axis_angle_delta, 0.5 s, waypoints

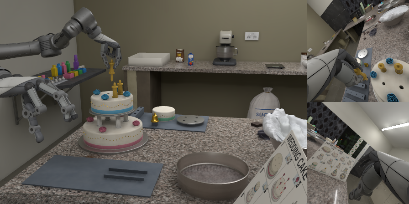R 687 -563 321, 49 -29 -82, 71 -41 57, 89, tips 10 -2 134, 26 103 135, 7 104 135, -11 44 71. L 738 237 322, 0 0 -100, -94 -33 0, 9, tips 16 -36 134, 27 -61 136, 6 -61 135, -11 -46 60. Base. Camera 874 -1222 547, 3 96 -26, 100 -4 -1

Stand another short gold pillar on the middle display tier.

right position: 0.0 0.0 0.0; thumb: 0.0 0.1 0.0; index: 0.0 -0.1 0.0; middle: 0.0 0.0 0.0; ring: 0.0 0.0 0.0
left position: -1.1 -5.2 -2.9; rotation: -0.02 0.10 0.99 3.0; gripper: 0.0; thumb: 0.1 -1.7 -0.6; index: -0.3 1.2 -0.5; middle: 0.0 0.6 -0.3; ring: 0.0 0.0 0.0
base: 0.0 0.0 0.0
